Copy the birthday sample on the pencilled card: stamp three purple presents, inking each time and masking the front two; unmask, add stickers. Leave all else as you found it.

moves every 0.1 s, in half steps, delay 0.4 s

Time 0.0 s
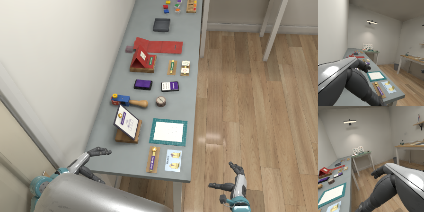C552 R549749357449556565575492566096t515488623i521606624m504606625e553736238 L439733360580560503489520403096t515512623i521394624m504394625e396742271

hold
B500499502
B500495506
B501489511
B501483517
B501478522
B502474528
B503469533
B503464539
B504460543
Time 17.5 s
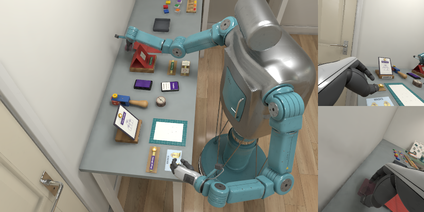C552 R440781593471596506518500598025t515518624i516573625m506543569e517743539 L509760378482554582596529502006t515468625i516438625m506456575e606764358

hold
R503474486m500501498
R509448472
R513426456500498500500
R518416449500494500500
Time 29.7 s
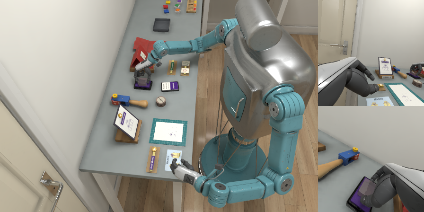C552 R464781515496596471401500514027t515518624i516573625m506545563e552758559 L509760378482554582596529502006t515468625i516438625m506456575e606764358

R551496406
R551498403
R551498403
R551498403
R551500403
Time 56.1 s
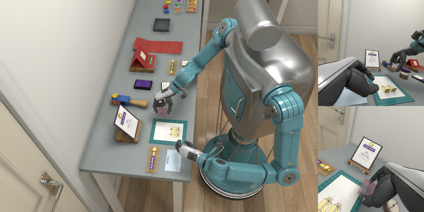C552 R493771450496596471401500513027t516518624i516573626m506545563e537765522 L515772408483554582596528501006t515468624i516438625m507456574e617769369

R504506490
hold
R500500500
hold
hold
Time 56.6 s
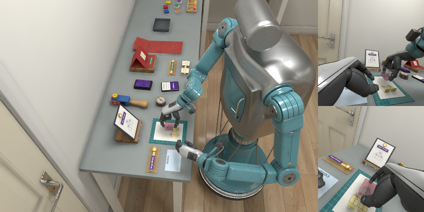C552 R500776435496596471401500513026t515518624i516573626m506545563e540767508 L515772408483554582596529501006t515468624i516438625m507456574e617769369

hold
R499498501
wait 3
R500516500
R500532500
R501540501
R500536500
R500528500
R500520500
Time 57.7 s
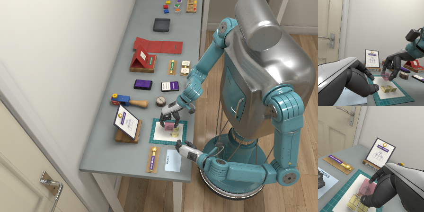C552 R500777435496596471401500513026t515518624i516573626m506545563e540767508 L515772408483554582596529501006t515468624i516438625m507456574e617769369

R500512500
hold
hold
R500494500
R501478501501498499500t502517497i501484496e486492497
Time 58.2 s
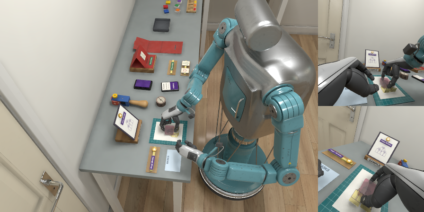C552 R500785435496596471401500513027t515517624i516573625m506545563e543769511 L515772408483554582596529501006t515468624i516438625m507456574e617769369

R498460510500494500500
R494452523500488500500
R487462541500478500500
R481478555500468500500
R481486561500464500500
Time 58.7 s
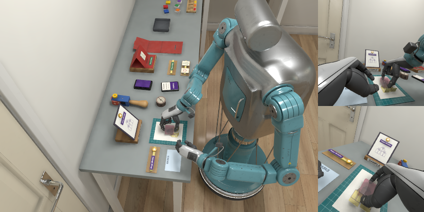C552 R500784435497596471401500513027t515517624i516572625m506545563e542768511 L515772408483554582596528501006t515468624i516438625m507456574e617769369

R482486562500464500500
R482486562500464500500
R481486563500464500500
R481488561500464500500e489462586
R481488561499464499500 L500502503
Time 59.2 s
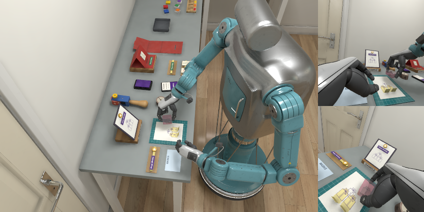C552 R497775446503596471400500491027t516517624i515572625m506545563e538765524 L515772408483554582596529501006t515468624i516438625m507456574e617769369

R481486561499464499500 L497508511
R482486559500466500500 L494516523
R485488551500472500500 L494518528
R488490537500478500500 L494516525
R494496520 L497512517
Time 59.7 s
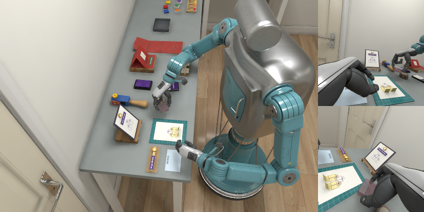C552 R492772462512596473409500459027t516517624i515572625m506545563e535757546 L515772408483554582596529501006t515468624i516438625m507456574e617769369

hold
R500500500
hold
hold
L497510517
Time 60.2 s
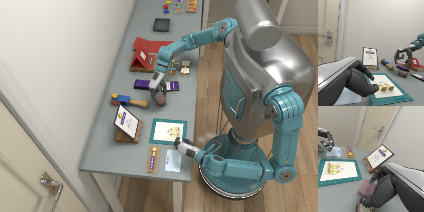C552 R489769473517596477420500440027t516517624i515572625m506545563e535749558 L514776414483554582596529501006t515468624i516438625m507456574e616771372

L494522534
R500500500499498499500 L490528544
L490528544
R500500500500500500500t500517497 L494524534
L495516524
L497512520
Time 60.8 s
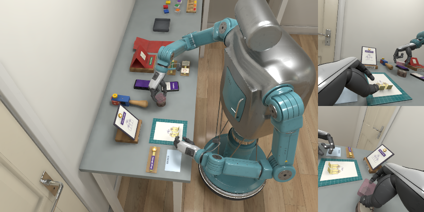C552 R489769474517596477420500440027t516517624i515572625m506545563e535749558 L514778417483554582596528501006t515468624i516438625m507456574e615772375

L496512518
L497508511
hold
L500500500500502500500
Lt500498500i500501500
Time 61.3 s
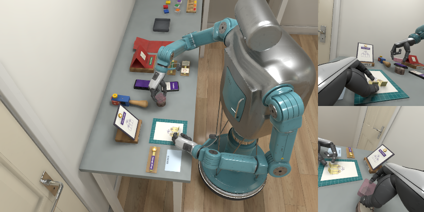C552 R489769474518596476421500439027t515517624i515572625m506545563e535749558 L512784426483554582596528501006t515468624i516438625m507456574e614774380

Lt500495500i500504500
hold
Lt500496500i500504500
Lt499496500i500504500
Lt499496500i500504500
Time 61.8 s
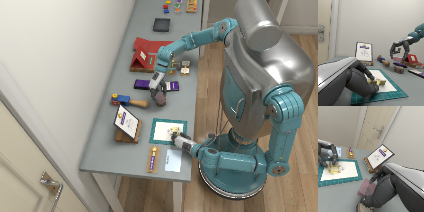C552 R489769474518596476421500439027t515517624i515572625m506545563e535749558 L511785428484554582596529500006t515468624i516438625m507456574e613774381

Lt500496500i501504500
Lt500496500i500504500
Lt500499500i500502500
Lt501495498i501504498m500500499
Lm500500497
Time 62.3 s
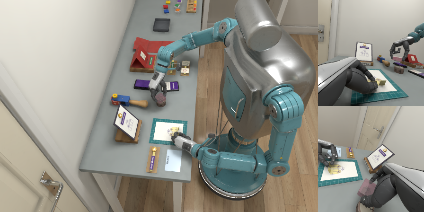C552 R489769474518596476421500439027t515517624i515572625m506545563e535749558 L511785428484554582596529500000t515461624i516444625m507456574e613774381

Lt501493498i501505499
Lm500500497
Lt500495499m500500497
Lm500500497
Lm500500497
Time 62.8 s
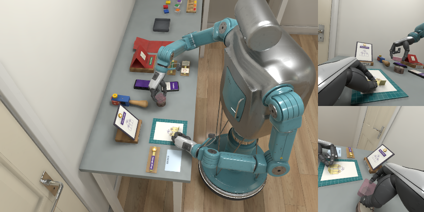C552 R489769474518596476421500439027t515517624i515572625m506545563e535749558 L511785428484554582596529500000t515459624i517447625m507456573e613774381

L500490494
L499474482e500498494
L498472455
L500484422500498503500
L498498398
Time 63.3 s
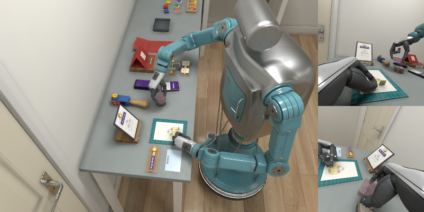C552 R489769474518596476421500439027t515517624i515572625m506545563e535749558 L511785428484554582596529500000t515459625i517447626m507456568e613774381

L499504392
L496502392
L497502394
L498506407501498501500
L498516432
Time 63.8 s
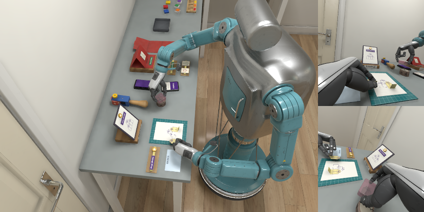C552 R489769474518596476421500439027t515517624i515572625m506545563e535749558 L511781413482554582595530501000t515459625i517447626m507456567e613771373

L499518462
L499510484
hold
L500500500
hold
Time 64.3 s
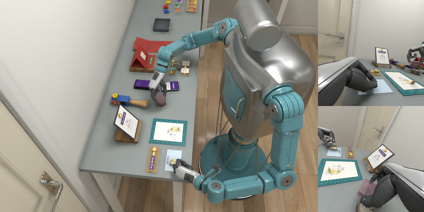C552 R489769474518596476421500439027t515517624i515572625m506545563e535749558 L510783388481553582595530502000t515459625i517447626m507456567e611768364

hold
L500504500499500499500
L500506500499498496500
L500508500499498496500
L501508501
hold
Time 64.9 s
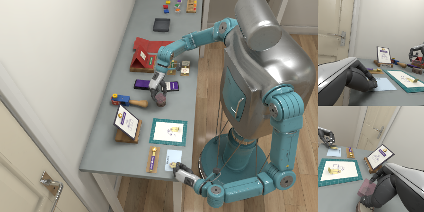C552 R489769474518596476421500439027t515517624i515572625m506545563e535749558 L510784386481554582595530502000t515459625i517447626m507456567e611767364

hold
hold
Lt501497499i500503499
Lt501500500i500501500
Lt500501500i500499500
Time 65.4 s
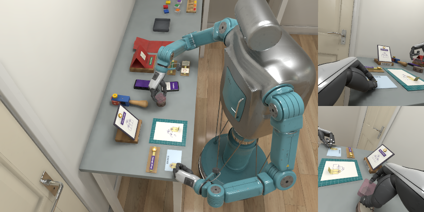C552 R489769474518596476421500439027t515517624i515572625m506545563e535749558 L510786386481555582596528503000t515459625i517447626m507456567e611767364

Lt500502500i500498500
Lt500502500i500497500
Lt500502500i499494501
Lt500508499i498486500m500500503
Lt500507499i498484500m500500505
Lt500505500i499491500m500500506
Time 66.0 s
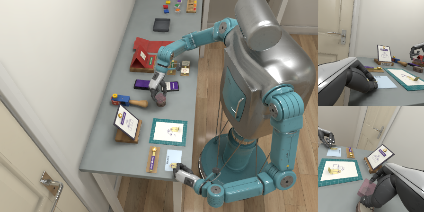C552 R489769474518596476421500439027t515517624i515572625m506545563e535749558 L510786386481555582596528503000t515461625i517448626m507456567e611767364

Lt500501500i500500499m500501503
L501498496m499500502
L502494490
L504488482m500500501
L506482475m500500501
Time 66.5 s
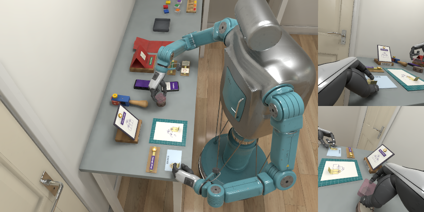C552 R489769474518596476421500439027t515517624i515572625m506545563e535749558 L510786386481555582596528503008t515469624i515435626m507456572e611767364

L506476492
L505470526
L506468561500502500500
L506470581
L506478589500502500500
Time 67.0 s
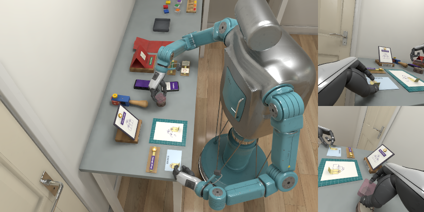C552 R489769474518596476421500439027t515517624i515572625m506545563e535749558 L511783382481555582596528503006t515468624i516438625m506457574e611766362

L507488593
L507496593501502501500e505520540
L507502593501504501500e504522547
L506504584
L506504567
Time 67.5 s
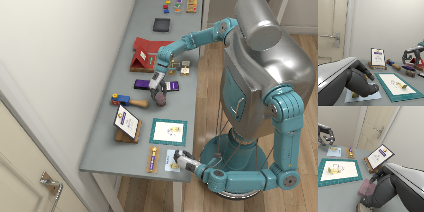C552 R489769474518596476421500439027t515517624i515572625m506545563e535749558 L513776400483555582596528501006t515468624i516438625m506457574e615767364

L504504541
L503502517
L501500504
hold
hold
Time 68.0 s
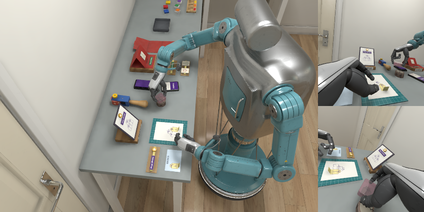C552 R489769474518596476421500439027t515517624i515572625m506545563e535749558 L515776420484555582596529500006t515468624i516438625m506457574e616771374

L497512517
L492524535
L490528544
L490528544
L492524535
L497516525
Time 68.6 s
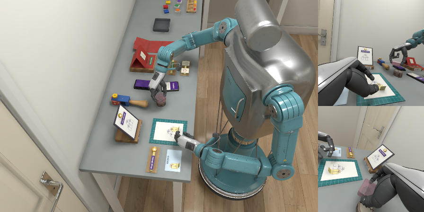C552 R489769474518596476421500439027t515517624i515572625m506545563e535749558 L515778425484554582596529500006t515468624i516438625m506457574e616772376

L497512520
L497512517
L497508511
hold
hold
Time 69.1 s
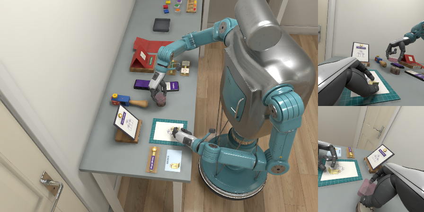C552 R489769474518596476421500439027t515517624i515572625m506545563e535749558 L513784434484554582596529500006t515468624i516438625m506457574e614774383

Lt500497500i500502500
Lt500495500i500504500
Li500504500
Lt500496500i500505500
Lt500496500i501505500
Lt500496500i501505500
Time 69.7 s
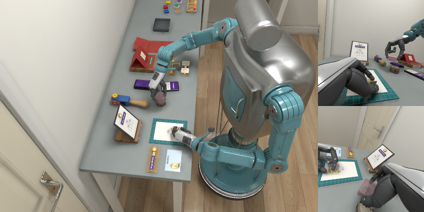C552 R489769474518596476421500439027t515517624i515572625m506545563e535749558 L512785436484554582596529500004t515467624i516439625m506457574e613775384

Lt500496500i501505500
Lt500496500i500504500
Lt500497499i500504499m500500499
Lt501496498i501505498m500500497
Lt501494498i501505498
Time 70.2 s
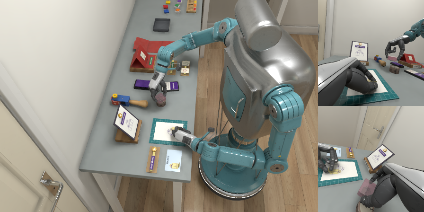C552 R489769474518596476421500439027t515517624i515572625m506545563e535749558 L512785436484554582596529500000t515461624i517446626m506457574e613775384

Lt501492498i501505498m500500497
Lt500492498m500500497
Lm500500497
hold
Lm500499498
L501492496
